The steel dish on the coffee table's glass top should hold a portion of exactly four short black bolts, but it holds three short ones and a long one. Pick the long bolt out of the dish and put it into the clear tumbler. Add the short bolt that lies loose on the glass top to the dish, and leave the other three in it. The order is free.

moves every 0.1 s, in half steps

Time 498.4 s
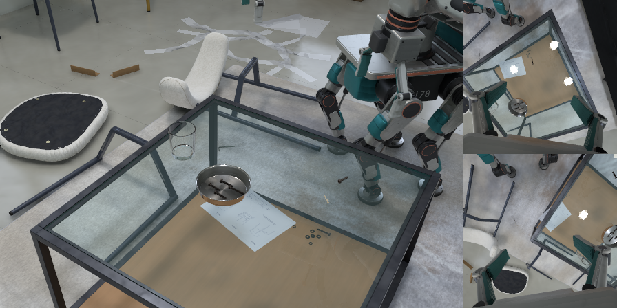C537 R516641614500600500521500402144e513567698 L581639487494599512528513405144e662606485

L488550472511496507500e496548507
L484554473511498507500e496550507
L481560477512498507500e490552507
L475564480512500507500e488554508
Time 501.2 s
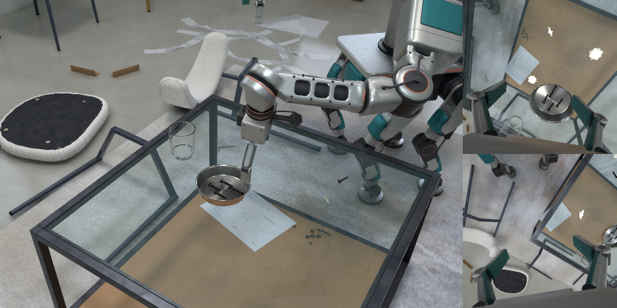C537 R516641614500600500521500402144e513567698 L515695501500598521464519409144e600638494

L448490499480520504500e448472507
L451490496482518501500e454472507
L454488493482516501500e456472507
L460486491484516503500e462472505
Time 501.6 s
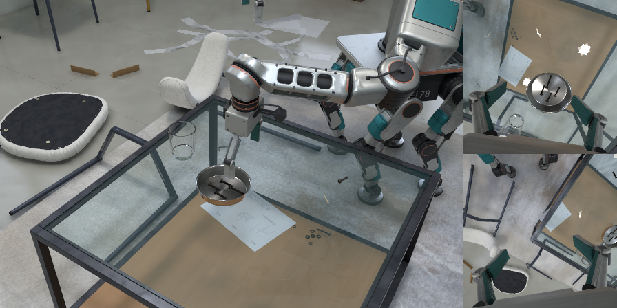C537 R516641614500600500521500402144e513567698 L508693500501599511455510411144e592634495

L464486492484514503500e468474503
L470484490486512502500e472478504
L474486491488510501500e476480503
L477488492490508501500e480484504
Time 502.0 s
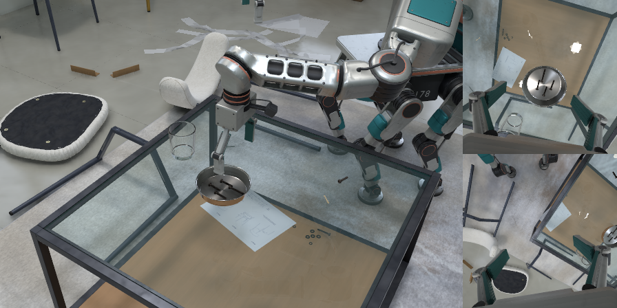C537 R516641614500600500521500402144e513567698 L503691499500600504449503414144e587630496

L484490494492506500500e484486503
L486492496494506500500e488490503
Le494494502
L495498497498502501500
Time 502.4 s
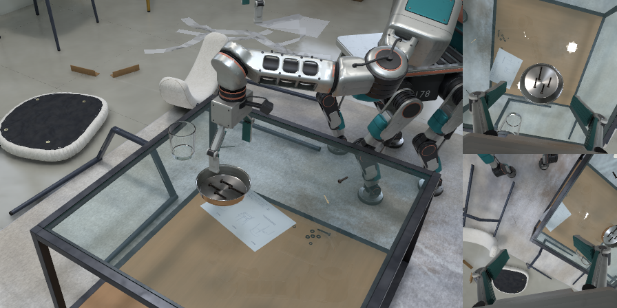C537 R516641614500600500521500402144e513567698 L501690498500600500446500416144e585628496

hold
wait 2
L500500500500500500460
L500500500500500500460
L500500500500500500460
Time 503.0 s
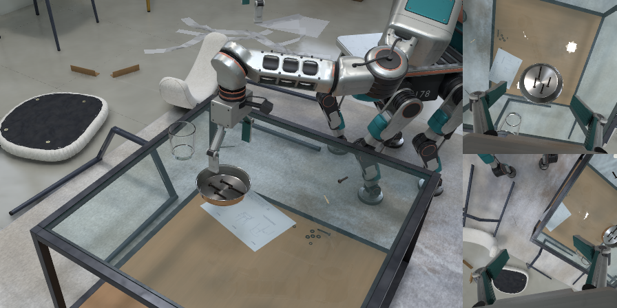C537 R516641614500600500521500402144e513567698 L500690498500600500446500416137e585628496

L501500502500500500460
L501500502500500500460
L500500500500500500460
L502500499500500500460
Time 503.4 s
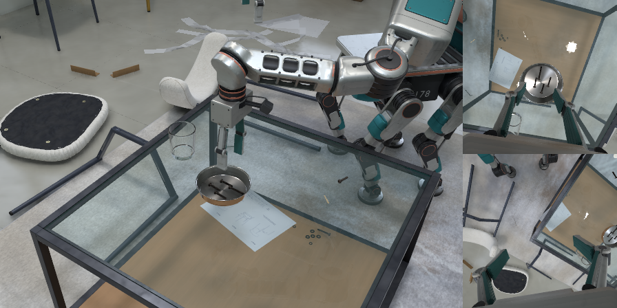C537 R516641614500600500521500402144e513567698 L500690498500600500446500416061e585628496

L500500500500500500460
L500500500500500500471
hold
hold
L505510496
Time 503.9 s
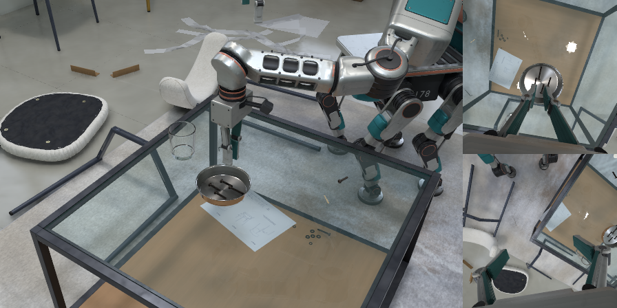C537 R516641614500600500521500402144e513567698 L501690498500600500446500416019e585628496

L513524494
L520552490
L520578490
L517598493
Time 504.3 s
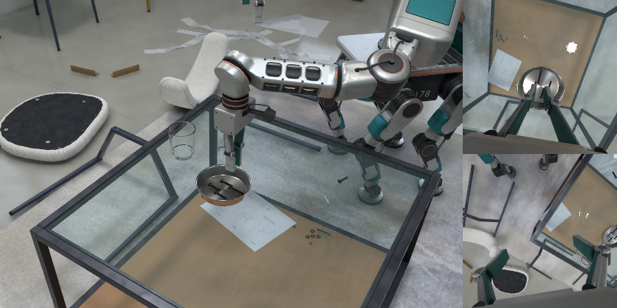C537 R516641614500600500521500402144e513567698 L503696497500600500446500416019e587631496

L510606497
L504592499
L502572499
L499544498
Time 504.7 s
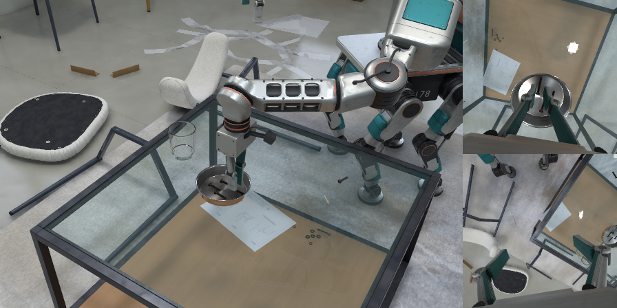C537 R516641614500600500521500402144e513567698 L504711496501600500446501416019e587637499

hold
hold
hold
hold
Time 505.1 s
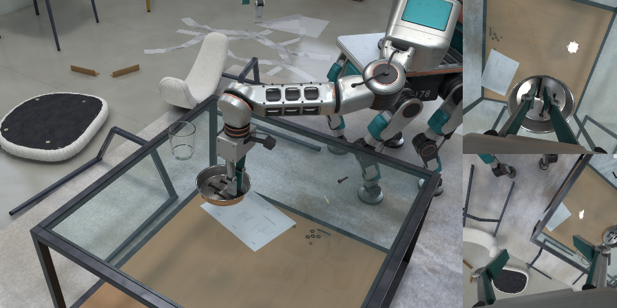C537 R516641614500600500521500402144e513567698 L504714496500600500446500416019e587638500

L500502500
L500504500
L500508500
L500510500
L500510500
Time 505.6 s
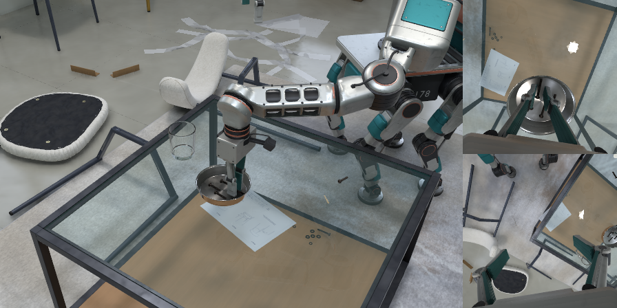C537 R516641614500600500521500402144e513567698 L504715496500600500446500416019e587638500

L500500500
hold
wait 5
L500502500
L500504500500500500491
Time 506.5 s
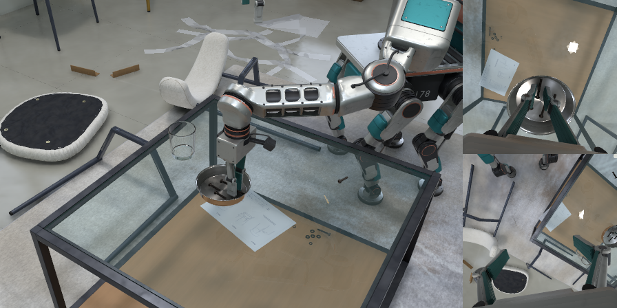C537 R516641614500600500521500402144e513567698 L504715496500600500446500416019e587638500

L500504500500500500482
hold
hold
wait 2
L500486500
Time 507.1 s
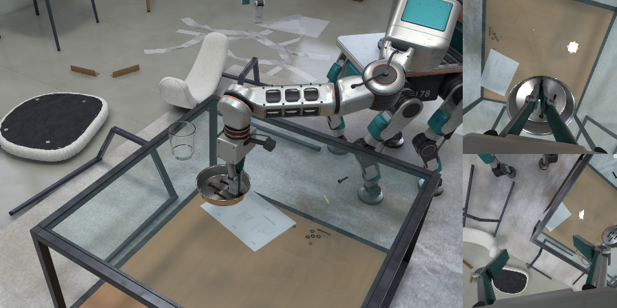C537 R516641614500600500521500402144e513567698 L504715496500600500446500416004e587638500

L499466502
L494430508
L484404517
L465396537
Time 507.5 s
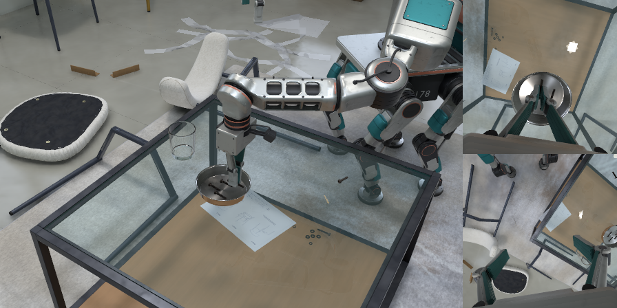C537 R516641614500600500521500402144e513567698 L503707497499600500446499416004e588635498

L449404559
L431418579
L422430590
L416444596500500500500
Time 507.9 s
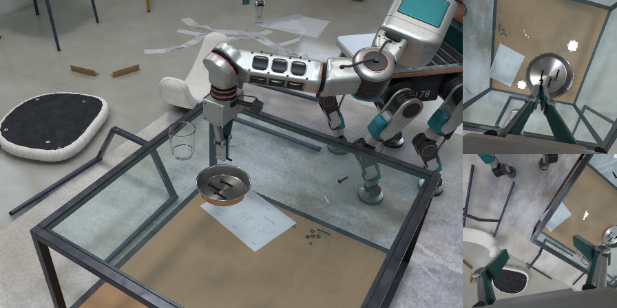C537 R516641614500600500521500402144e513567698 L494693508500600500446500416004e578631502

L411454601
L410466604
L408476604
L411488601
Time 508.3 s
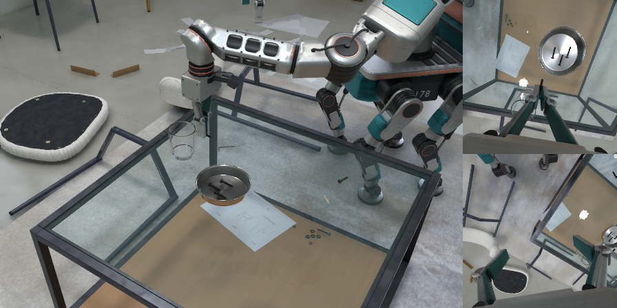C537 R516641614500600500521500402144e513567698 L480687524501600500446501416004e563627515

L416500596
L428512582
L441518568
L458520548
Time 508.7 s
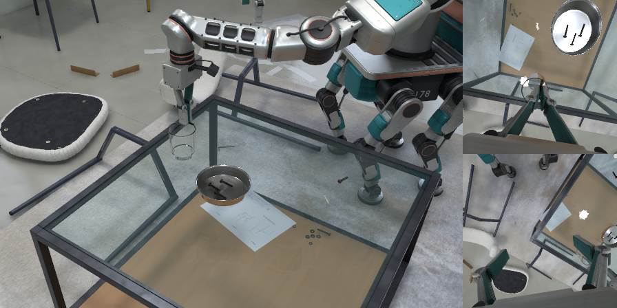C537 R516641614500600500521500402144e513567698 L468688538501600500446501416004e551624531

L472518531
L484512517
hold
hold
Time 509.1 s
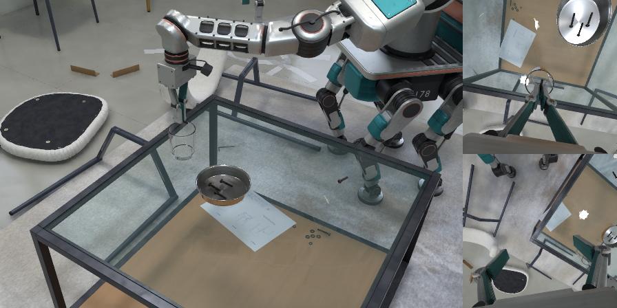C537 R516641614500600500521500402144e513567698 L464690543500600500446500416004e548623537

hold
hold
hold
L499516498
L499534496
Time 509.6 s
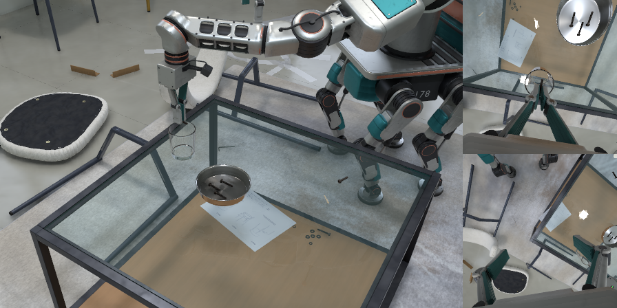C537 R516641614500600500521500402144e513567698 L464691542500600500446500416004e548623537

L499562498
L500582500499500502500
L500592500498500507500
L502590499498500509500
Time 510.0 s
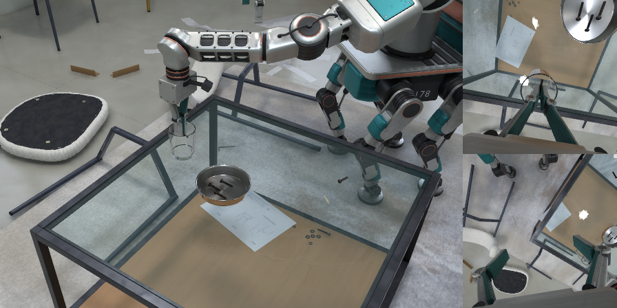C537 R516641614500600500521500402144e513567698 L464703542499600500446499416004e548626540

L502580499499500511500
L500564500498500509500
L500548500
L500532500499500504500
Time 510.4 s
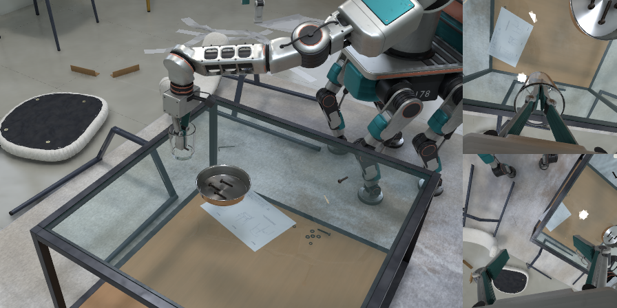C537 R516641614500600500521500402144e513567698 L464714542495600499446496416004e550632540

L500518500
hold
hold
L500502500
hold
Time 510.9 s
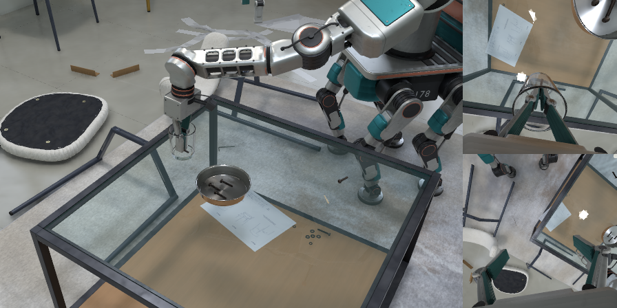C537 R516641614500600500521500402144e513567698 L464715542494600499446496416004e551633540

hold
L500500500500500500510
L500500500500500500507
hold
hold
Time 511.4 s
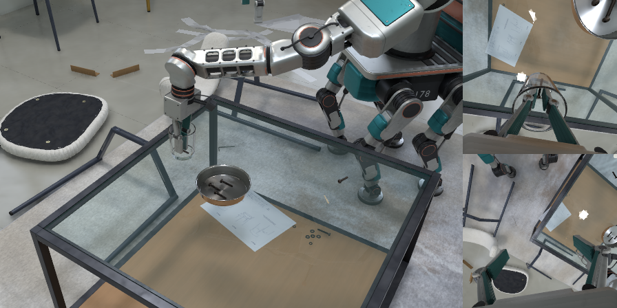C537 R516641614500600500521500402144e513567698 L464715542494600499446496416013e551633540

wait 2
L500490500
L500472500501500498500
L498440501500500494500
L498404499501500489500e480448496
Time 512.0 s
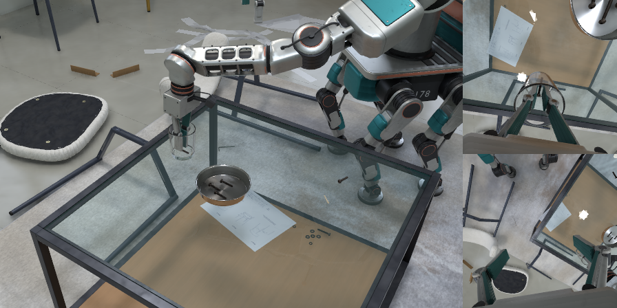C537 R516641614500600500521500402144e513567698 L464712542495600499446497416013e551632539

L506380498501500489500
L525370493502498491500
L554390486501490496500
L588422474501480498500
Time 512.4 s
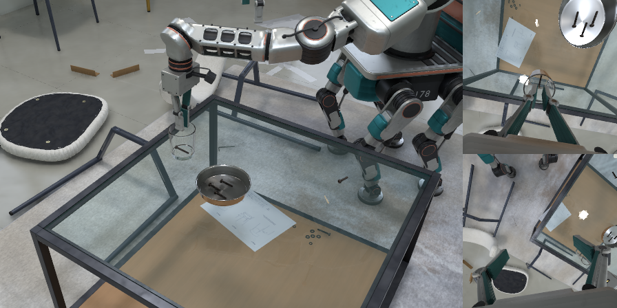C537 R516641614500600500521500402144e513567698 L467693541499600500448499415013e552626532

L618454467501470498515
L637480464501460498500
L646496463501454496500e612510379
L649508462503450495500
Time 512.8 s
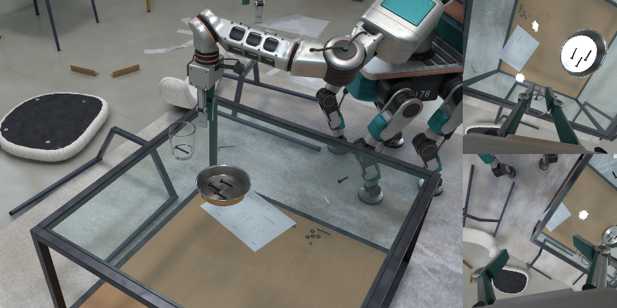C537 R516641614500600500521500402144e513567698 L486687536498600499465498406028e567630512

L649514462503450495500
L650520464503450495500
L650522464503448497500
L648526465503448497500
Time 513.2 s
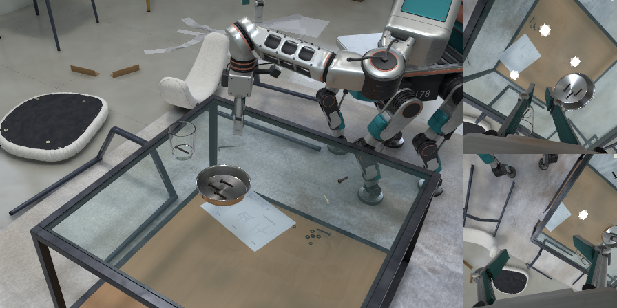C537 R516641614500600500521500402144e513567698 L509689530498600499491499400028e587629496

L647530463503448497500
L647532463501450498500
L647532463501450498500
L646534463501450498500
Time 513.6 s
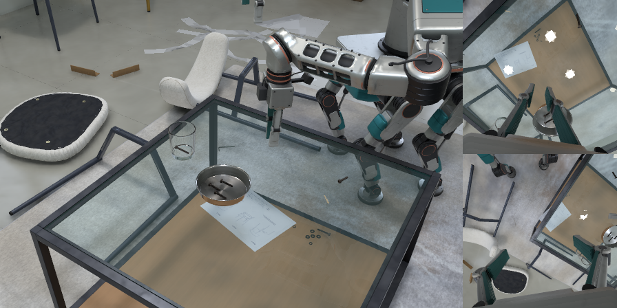C537 R516641614500600500521500402144e513567698 L532694523498600499520500402028e608625485

L644534464501448498500
L642536464501448498500
L640538465501450498500
L636538466501454498500
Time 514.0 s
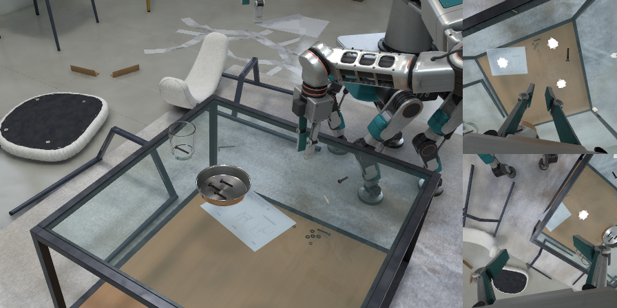C537 R516641614500600500521500402144e513567698 L555700517499600499547500411028e628615480

L626536469502460499500
L610532472502470499500
L589528478502482499500
L564522483
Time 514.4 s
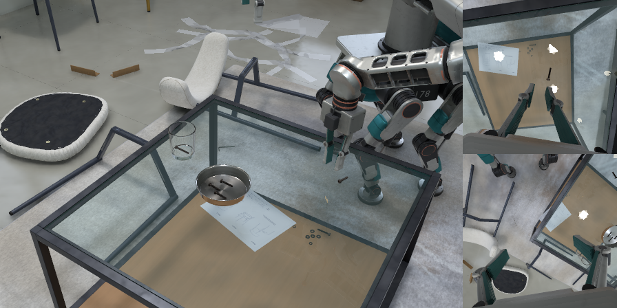C537 R516641614500600500521500402144e513567698 L573705512499600500562500422028e641602479

L541514490
L521508494500498500500
hold
hold
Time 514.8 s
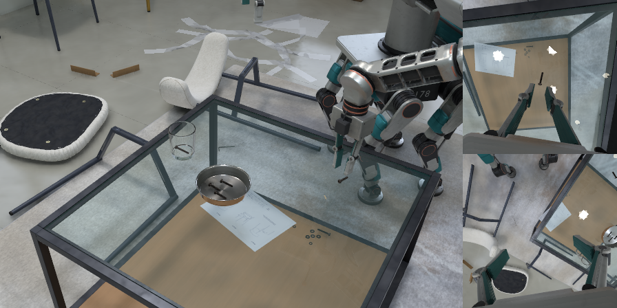C537 R516641614500600500521500402144e513567698 L578707511499600500564500423028e643598479

hold
L508508506499500498500
L514520511
L515542514
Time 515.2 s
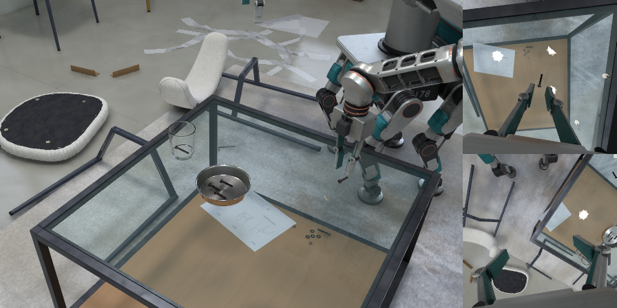C537 R516641614500600500521500402144e513567698 L580709512500600500564500423028e643598479

L512558511
L508558506
L503548503
L502530499
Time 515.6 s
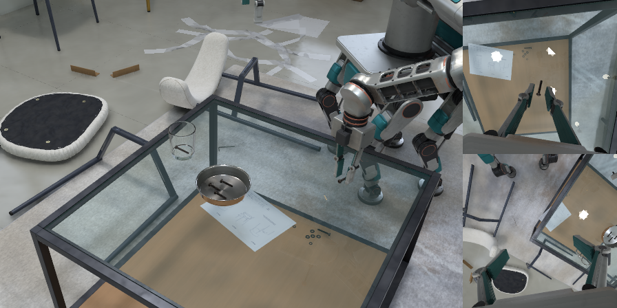C537 R516641614500600500521500402144e513567698 L581717513500600500564500423028e642604479

L500520500
hold
L500508500
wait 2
L500508500500500500490
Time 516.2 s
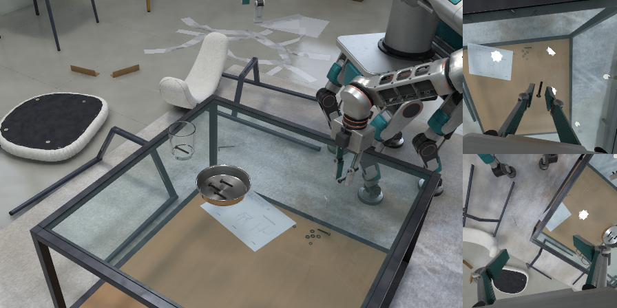C537 R516641614500600500521500402144e513567698 L581719513500600500564500423028e641605479

L500508500500500500490
L500508500500500500490
L502506499500500500491
L502506499500500500491
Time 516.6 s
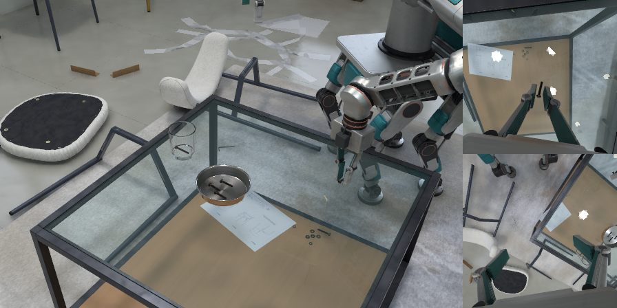C537 R516641614500600500521500402144e513567698 L581719513500600500564500423018e641605479

L502506499500500500491
L500504500500500500492
hold
hold
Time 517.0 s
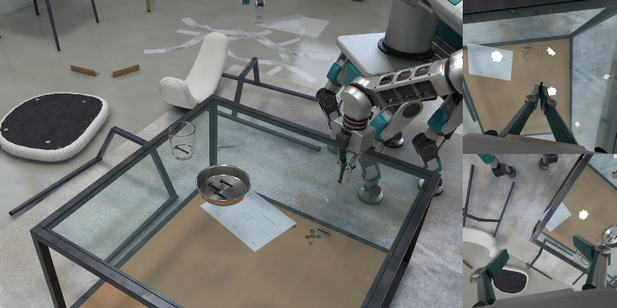C537 R516641614500600500521500402144e513567698 L581719513500600500564500423005e641605479

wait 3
L498486499
L493468498
L468440491500496500500
L441424484500490500500
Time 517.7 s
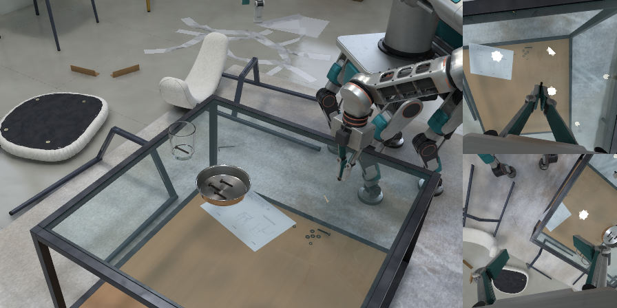C537 R516641614500600500521500402144e513567698 L580715513500600500564500423004e642603479

L410426477500484500500
L389436470499478498500
L376448468500474500500
L369458466500472500500e426566505
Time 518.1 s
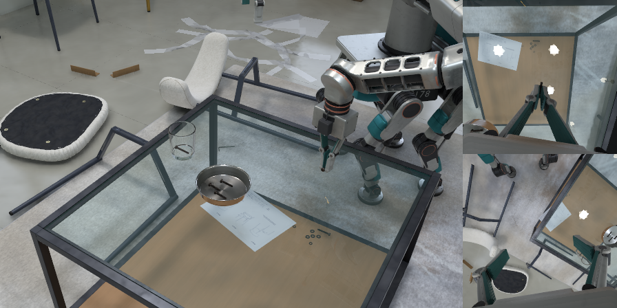C537 R516641614500600500521500402144e513567698 L564704508500600500572500430004e636608479

L366468464500472500500e413564509
L364474463500472500500
L362480464498472501500
L362486464498472501500
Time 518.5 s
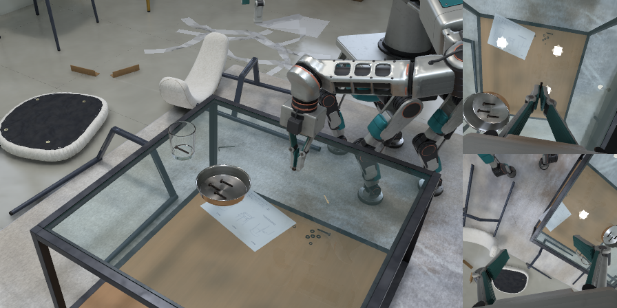C537 R516641614500600500521500402144e513567698 L542700503501600501582500443004e622618481

L362492464498472501500
L364500463499472502500
L368508464499474502500
L375514466497476503500
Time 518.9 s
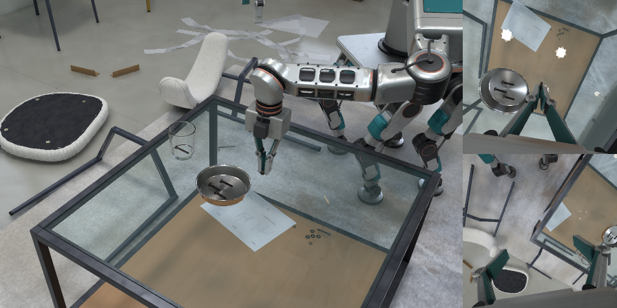C537 R516641614500600500521500402144e513567698 L520699497501600501590500456004e603626487

L391520470496480501500
L412522476496486501500
L436522481
L457518488497496503500
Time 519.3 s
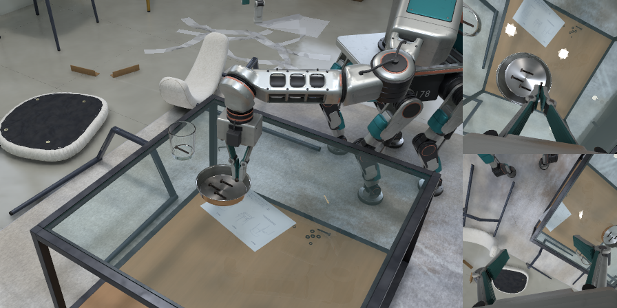C537 R516641614500600500521500402144e513567698 L505702493501600501593499464004e588630495

hold
hold
hold
L499502498
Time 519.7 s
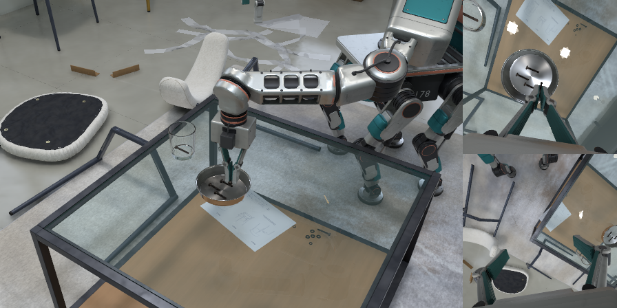C537 R516641614500600500521500402144e513567698 L502703492500600500594500465004e585630497

hold
hold
L502516508
L504530513
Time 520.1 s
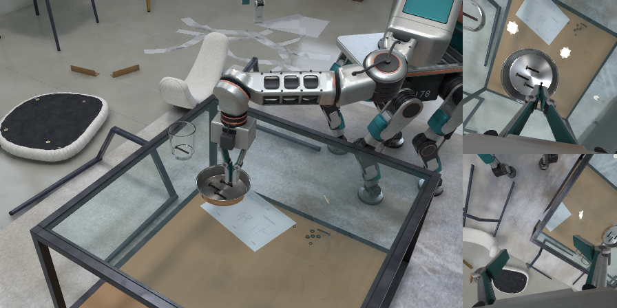C537 R516641614500600500521500402144e513567698 L502704493500600500594500465004e586630497

L505552515
L503560510
L501556504
L501542502
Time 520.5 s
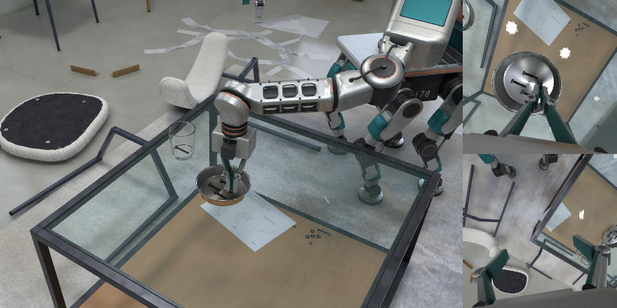C537 R516641614500600500521500402144e513567698 L502713494500600500594500465004e585634499

L500524500
hold
hold
L500502500
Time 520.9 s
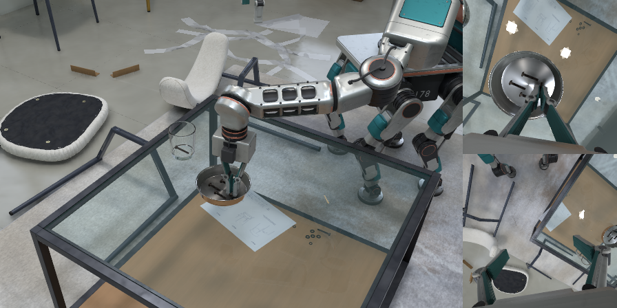C537 R516641614500600500521500402144e513567698 L502715494500600500594500465004e585635500

hold
hold
L500500500500500500510
L500500500500500500507
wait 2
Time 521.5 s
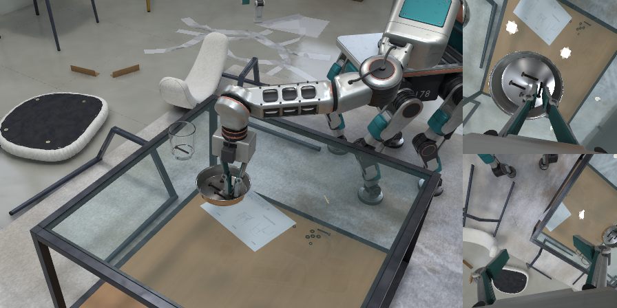C537 R516641614500600500521500402144e513567698 L502715494500600500594500465013e585635500

L500494500
L500480500
L500454500
L502422499
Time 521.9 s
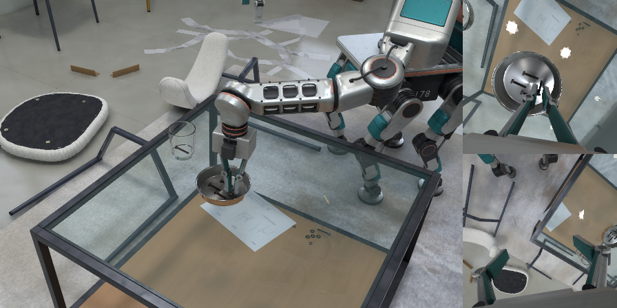C537 R516641614500600500521500402144e513567698 L502711494500600500594500465013e586634499

L510400505
L525386514502500499500
L540390522502500499540
L548400528501500498540
